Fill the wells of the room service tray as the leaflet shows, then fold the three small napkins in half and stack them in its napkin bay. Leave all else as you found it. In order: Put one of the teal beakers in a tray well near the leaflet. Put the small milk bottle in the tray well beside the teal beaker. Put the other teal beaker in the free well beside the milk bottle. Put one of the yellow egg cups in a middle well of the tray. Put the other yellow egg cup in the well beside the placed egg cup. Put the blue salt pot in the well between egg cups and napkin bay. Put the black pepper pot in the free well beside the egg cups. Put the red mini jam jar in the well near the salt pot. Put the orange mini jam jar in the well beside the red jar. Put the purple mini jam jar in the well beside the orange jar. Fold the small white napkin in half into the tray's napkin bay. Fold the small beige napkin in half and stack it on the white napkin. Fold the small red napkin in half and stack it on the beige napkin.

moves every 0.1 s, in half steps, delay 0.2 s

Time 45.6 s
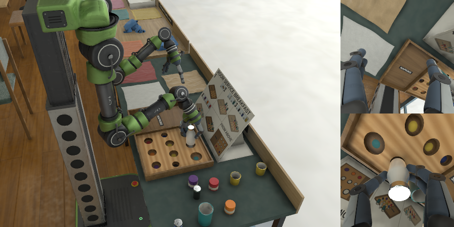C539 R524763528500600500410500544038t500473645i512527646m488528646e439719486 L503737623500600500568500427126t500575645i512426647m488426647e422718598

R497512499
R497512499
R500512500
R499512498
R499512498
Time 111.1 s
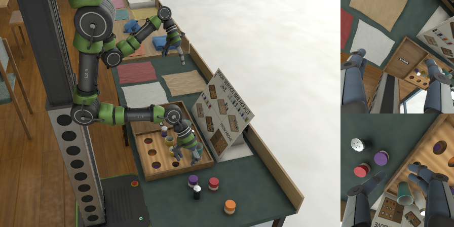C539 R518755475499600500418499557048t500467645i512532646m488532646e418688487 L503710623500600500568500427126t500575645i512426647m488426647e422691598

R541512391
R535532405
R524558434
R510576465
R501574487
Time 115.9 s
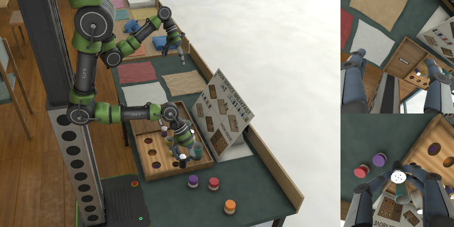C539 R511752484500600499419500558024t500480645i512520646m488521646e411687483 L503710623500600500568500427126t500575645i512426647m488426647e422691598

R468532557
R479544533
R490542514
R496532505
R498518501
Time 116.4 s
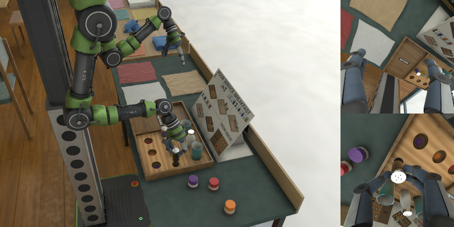C539 R504759495500600500419500559024t500480645i512520646m488521646e411686476 L503710623500600500568500427126t500575645i512426647m488426647e422691598

hold
hold
hold
R499498498500502500500
R499502498
R498506501
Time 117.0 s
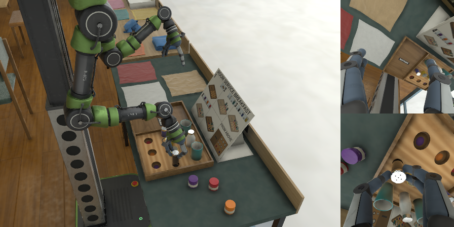C539 R505761495500600500419500559024t500480645i512520646m488521646e412686476 L503710623500600500568500427126t500575645i512426647m488426647e422691598

R498510501
R498512501
R497512499
R497512499
R497512499
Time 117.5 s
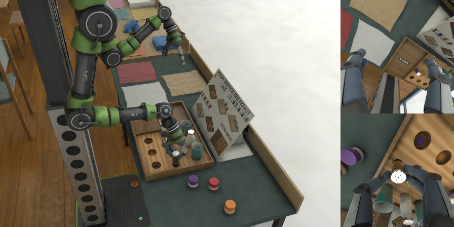C539 R505764495500600500420500560024t500480645i512520646m488521646e412686476 L503710623500600500568500427126t500575645i512426647m488426647e422691598

R499512498
R499512498
R499512498
R497512499
R497512499
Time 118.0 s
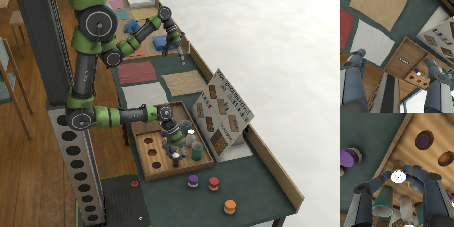C539 R505766495500600500420500560024t500480645i512520646m488521646e413686476 L503710623500600500568500427126t500575645i512426647m488426647e422691598

R497512499
R498512501
R497512499
R497512499
R497512499
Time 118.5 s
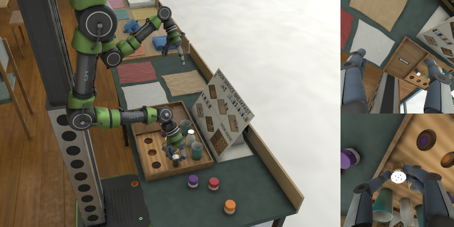C539 R505769495500600500420500560024t500480645i512520646m488521646e414687477 L503710623500600500568500427126t500575645i512426647m488426647e422691598

R497510499
R497498499
hold
hold
hold
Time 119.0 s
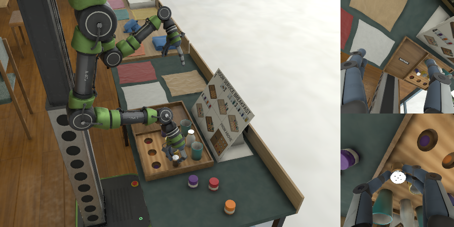C539 R504770495500600500420500560024t500479645i512520646m488521646e414687477 L503710623500600500568500427126t500575645i512426647m488426647e422691598

hold
hold
Rt500504499i500497499m500496499
Rt500501500i500499500m500499500
Rt500499500i500501500m500501500
Rt500497500i500503500m500503500
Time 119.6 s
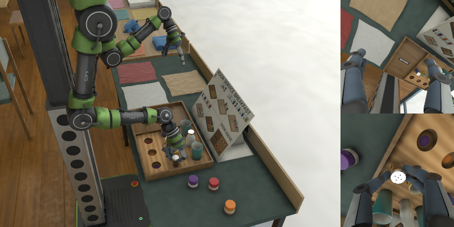C539 R504770495500600500420500560025t500479645i512520646m488521646e414687477 L503710623500600500568500427126t500575645i512426647m488426647e422691598

Rt500496500i500504500m500504500
Rt500493500i500508500m500507500
Rt500493500
Rm500505500
Ri500503500
hold
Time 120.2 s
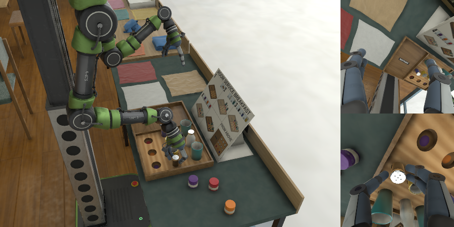C539 R504769495500600500420500560040t500471645i512528646m488528646e414687477 L503710623500600500568500427126t500575645i512426647m488426647e422691598

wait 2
R499492498
R499484498
R497464499
R499446498t500499500i500501500m500501500
R509428489500502500500
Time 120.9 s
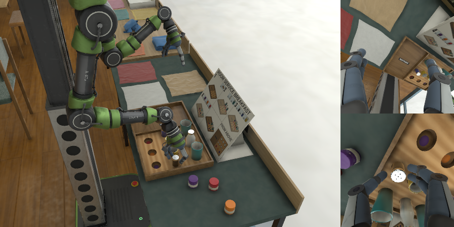C539 R505767495500600500420500560044t500469645i512530646m488530646e413687477 L503710623500600500568500427126t500575645i512426647m488426647e422691598

R523422473500506500500t500497500i500503500m500503500
R543440450500512500500
R560466431500516500500t500496500i500504500m500504500
R573488418500520500500
R581500415500522500500t500496500i500504500m500504500
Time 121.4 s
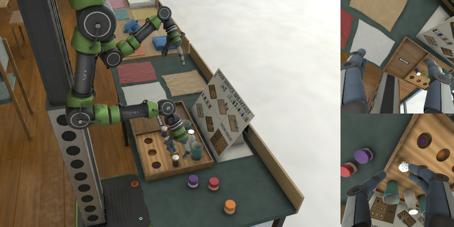C539 R510755489500600500423500564049t500466645i512533646m488533646e414687481 L503710623500600500568500427126t500575645i512426647m488426647e422691598

R587504421499522498500
R591508428499522498500t500496500i500504500m500504500
R595512437497520499500
R601518445499520498500t500496500i500504500m500504500
R602526454500518500500
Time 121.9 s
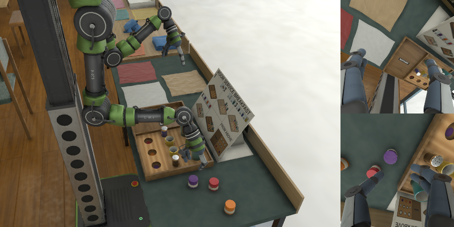C539 R528756474500600501433500574059t500461645i512537646m488538646e430691487 L503710623500600500568500427126t500575645i512426647m488426647e422691598

R596536460500518500500
R571554473
R539568483m500501500
R514568493
R502554499499502498500
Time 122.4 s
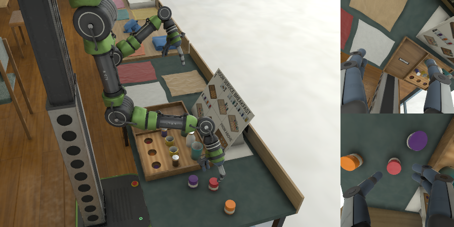C539 R545765466499600501441499581064t500459645i512540646m488540646e451691486 L503710623500600500568500427126t500575645i512426647m488426647e422691598

R500536500
R497522499
hold
hold
hold
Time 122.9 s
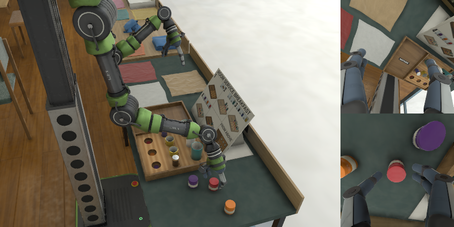C539 R546773466500600500442500582065t500459645i512540646m488540646e454690486 L503710623500600500568500427126t500575645i512426647m488426647e422691598

R498500501t500504500i500496500m500496500
Rt500505500i500495500m500495500
Rm500495500
Rt500505500i500495500m500495500
Rt500505500i500495500m500495500
Rm500495500
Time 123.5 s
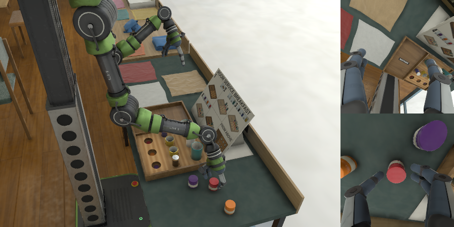C539 R546773466500600500442500581055t500464645i512535646m488536646e454690486 L503710623500600500568500427126t500575645i512426647m488426647e422691598

Rt500505500i500496500m500495500
Rt500504500i500496500m500495500
Rt500504500i500496500m500495500
Rt500504500i500496500m500495500
Rt500504500i500496500m500495500
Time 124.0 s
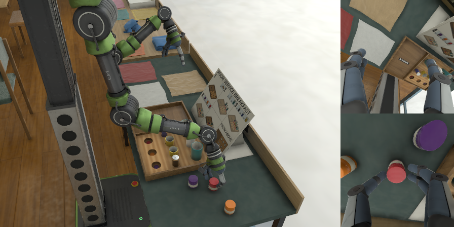C539 R546773466500600500442500581043t500469645i512530646m488529647e454690486 L503710623500600500568500427126t500575645i512426647m488426647e422691598

Rt500499500i500496500m500495500
Ri500496500m500501500
Ri500496501m500501500
Ri500496501
Ri500501500m500499500
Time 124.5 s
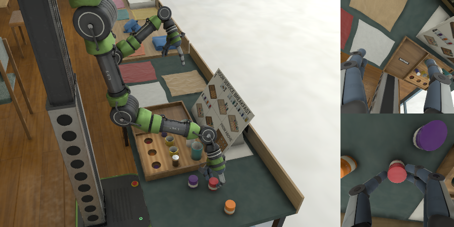C539 R546773466500600500442500582038t500470645i512524646m488526647e454690486 L503710623500600500568500427126t500575645i512426647m488426647e422691598

Rt500505499i500499499m500496499
Rt500506499i500498499m500495499
Rt500505499
Rt500505499i500496499m500495499
Rt500506499i500495499m500494499
Rt500507499
Ri500494498m500493498
Rt500508498
Ri500494498
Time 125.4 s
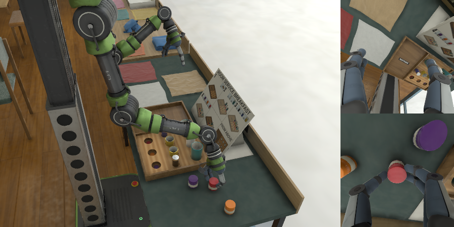C539 R546773466500600500442500581035t500472645i512523646m488525647e454690486 L503710623500600500568500427126t500575645i512426647m488426647e422691598

hold
Rt500508498m500493498
R497492499i500493498m500492498
R497484499t500509498
R499468498
R500448500
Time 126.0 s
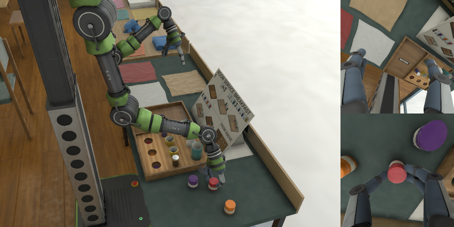C539 R546773466500600500442500581035t500472645i512523646m488524646e453690486 L503710623500600500568500427126t500575645i512426647m488426647e422691598

R498426501
R498410501t500510498i500492498m500491498
R492402506
R483402514500498500500
R465422530500496500500
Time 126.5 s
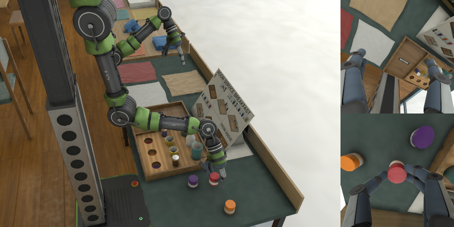C539 R546761466500600500442500582034t500472645i512523646m488524646e450691486 L503710623500600500568500427126t500575645i512426647m488426647e422691598

R445450548500494500500
R428476562500492500500
R421492569500490500500
R418498571500490500500
R418500571501490502500
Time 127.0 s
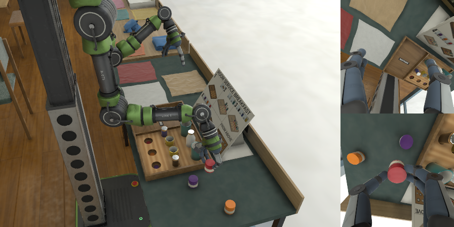C539 R537749474500600500439500579034t500472645i512522646m488524646e438691487 L503710623500600500568500427126t500575645i512426647m488426647e422691598

R419500570501490502500
R419500570501490502500
R419500570500490500500
R418500571502492499500
R419500573502492499500
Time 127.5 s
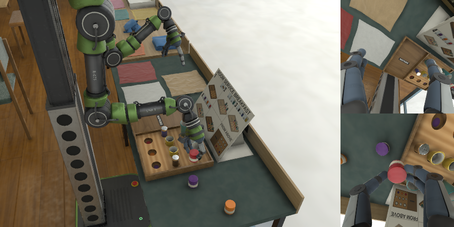C539 R521749489500600499434500575034t500472645i512522646m488524647e424690483 L503710623500600500568500427126t500575645i512426647m488426647e422691598

R418500571501490502500
R420500572501490502500
R419502570501490502500
R419500570501490502500
R418500571501490502500
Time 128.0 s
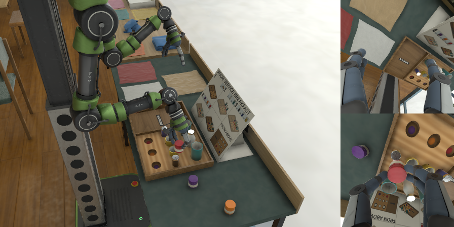C539 R505749503500600499429501571034t500472645i512522646m488524647e417687473 L503710623500600500568500427126t500575645i512426647m488426647e422691598

R418500571501490502500
R418500571503490501500
R418500571503490501500
R419500573501490502500
R419502573501492502500
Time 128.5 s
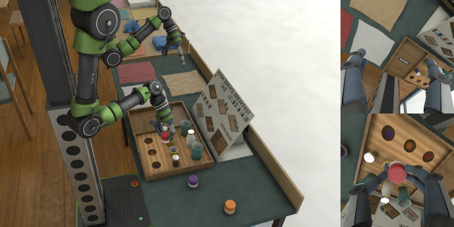C539 R489749518500600500424501565034t500472645i512522646m488524647e422686462 L503710623500600500568500427126t500575645i512426647m488426647e422691598

R419502573501492502500
R426516566501492502500
R440540551501492502500
R458562535
R477568520
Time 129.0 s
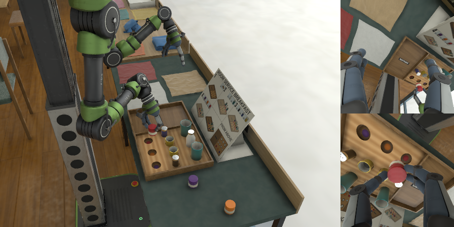C539 R472752533500600500420501560034t500472645i512522646m488524647e432687462 L503710623500600500568500427126t500575645i512426647m488426647e422691598

R488560508
R497544502
R497526499
hold
hold
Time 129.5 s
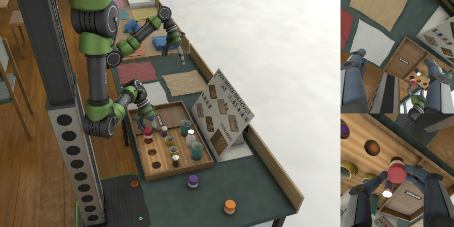C539 R470763535500600500420500559034t500472645i512522646m488524647e434688464 L503710623500600500568500427126t500575645i512426647m488426647e422691598

hold
R499500498
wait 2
R499502498
R499506498
R499510498
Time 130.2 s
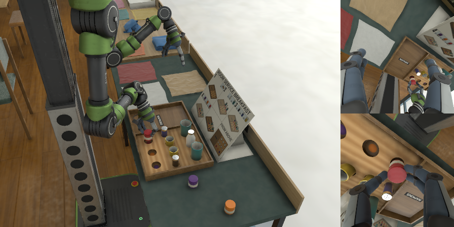C539 R470764535500600500420500559034t500472645i512522646m488524647e434688464 L503710623500600500568500427126t500575645i512426647m488426647e422691598

R499512498
R497512499
R497512499
R497512499
R499512498
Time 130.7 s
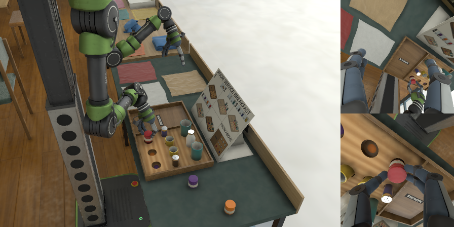C539 R470767535500600500420500559034t500472645i512522646m488524647e434688465 L503710623500600500568500427126t500575645i512426647m488426647e422691598

R499512498
R499512498
R497512499
R497512499
R497512499t500511497i500493499
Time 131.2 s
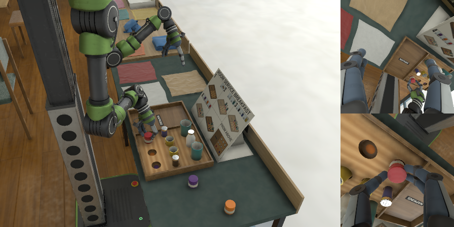C539 R470769535500600500420500559034t500472645i512522646m488524647e435688465 L503710623500600500568500427126t500575645i512426647m488426647e422691598

R497512499
R497512499
R497512499
R499512498
R497498499
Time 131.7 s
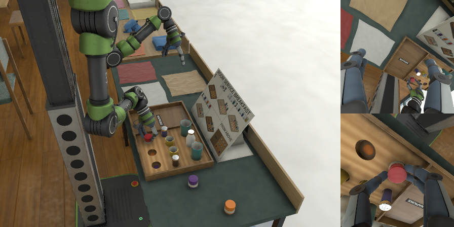C539 R470771535500600500420500559034t500472645i512523647m488524647e435689466 L503710623500600500568500427126t500575645i512426647m488426647e422691598

hold
hold
hold
hold
hold
R499500498t500508498i500494498m500492498
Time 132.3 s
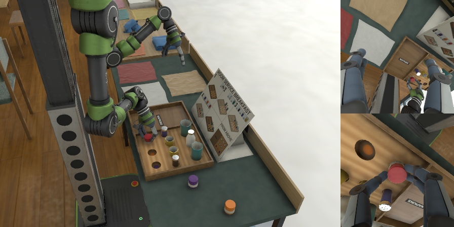C539 R470771535500600500420500559034t500472645i512523647m488525647e435689466 L503710623500600500568500427126t500575645i512426647m488426647e422691598

Rt500503499i500498499m500497499
Rt500499500i500501500m500501500
Rt500498500i500502500m500502500
Rt500497500i500503500m500503500
Rt500496500i500504500m500504500
Rt500491500i500512500m500510500
Rt500494501i500510500m500508500
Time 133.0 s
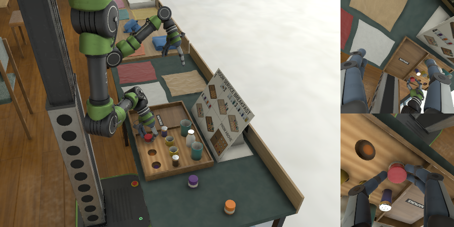C539 R470771535500600500420500559040t500469645i512525647m488527647e435689466 L503710623500600500568500427126t500575645i512426647m488426647e422691598

hold
hold
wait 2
R499494498
R499486498
R499468498
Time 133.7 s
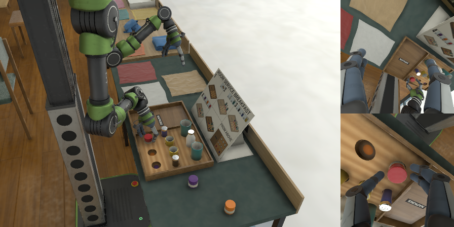C539 R470771535500600500420500559056t500463646i512536647m488535647e435689466 L503710623500600500568500427126t500575645i512426647m488426647e422691598

R497450499
R501424497
R504410492m500501500
R525420469500504500500
R546444446500508500500
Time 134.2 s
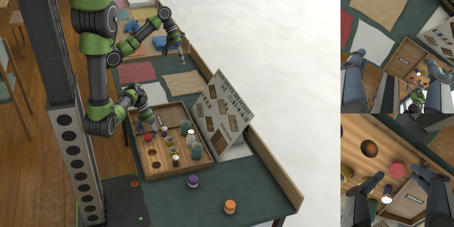C539 R470763535500600500419500559056t500463646i512536647m488535647e434688463 L503710623500600500568500427126t500575645i512426647m488426647e422691598

R563472425500512500500
R571488415499514498500t500499500i500501500m500501500
R575496410499514498500
R576498409499514498500i500502500
R577498410499512498500i500501500
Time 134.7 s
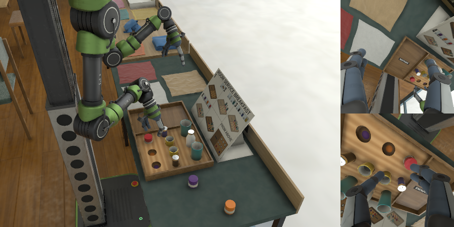C539 R480754523499600501423499564057t500462646i512536647m488536647e424686460 L503710623500600500568500427126t500575645i512426647m488426647e422691598

R577500410499512498500
R577500410499512498500
R577500410499514498500t500499500i500501500m500501500
R577500410499514498500
R579502409498512497500
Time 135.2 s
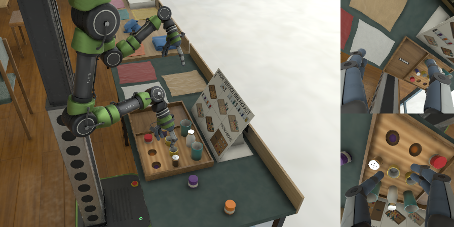C539 R496753505499600501429499571058t500462646i512537647m488537647e414686470 L503710623500600500568500427126t500575645i512426647m488426647e422691598

R580502411498510497500i500501500m500501500
R580504411499510498500t500499500i500501500
R580504411499510498500m500501500
R579506409499510498500i500501500m500502500
R579506412499508498500i500501500
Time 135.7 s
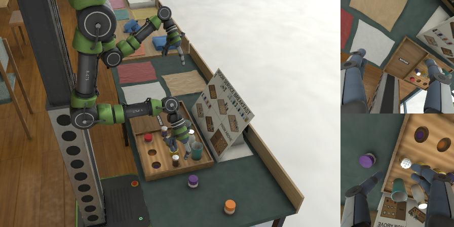C539 R512754487499600501436499576060t500461646i512538647m488538647e419689483 L503710623500600500568500427126t500575645i512426647m488426647e422691598

R579506412499508498500t500499500
R579506412499508498500i500501500
R579506412497508499500t500499500i500501500m500501500
R579506412
R580506414499506498500t500499500i500502500
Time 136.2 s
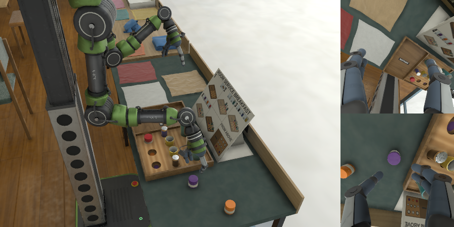C539 R529755470500600501440499580062t500460646i512539647m488539647e434691487 L503710623500600500568500427126t500575645i512426647m488426647e422691598

R580506414499506498500
R579506412499508498500t500499500m500501500
R579506412499508498500
R579508412500508500500t500499500i500501500
R575516417500506500500m500501500
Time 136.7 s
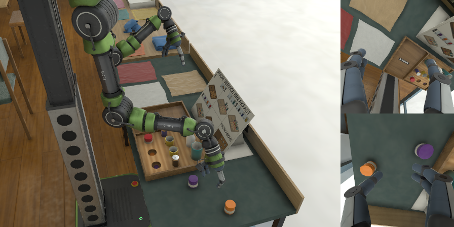C539 R545757452500600500444500583064t500459646i512540647m488540647e453690484 L503710623500600500568500427126t500575645i512426647m488426647e422691598

R568530426500506500500
R547552447
R526568471
R508568490
R499554498
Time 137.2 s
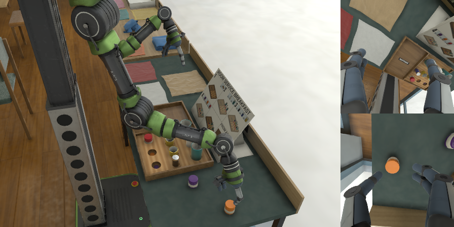C539 R559763437499600501448499585065t500458646i512541647m488540647e471685477 L503710623500600500568500427126t500575645i512426647m488426647e422691598

R498534501
R498520501
R498510501
hold
hold
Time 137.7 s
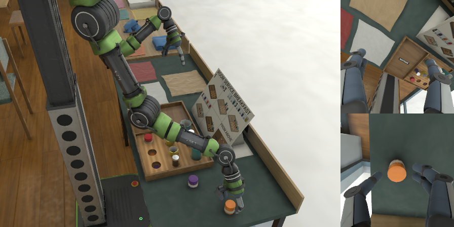C539 R559773437500600501448499585065t500458646i512541647m488541646e474684476 L503710623500600500568500427126t500575645i512426647m488426647e422691598

hold
Rt500505500i500495500m500495500
hold
Rt500505500i500495500m500495500
Rt500505500i500495500m500495500
Rt500505500i500495500m500495500
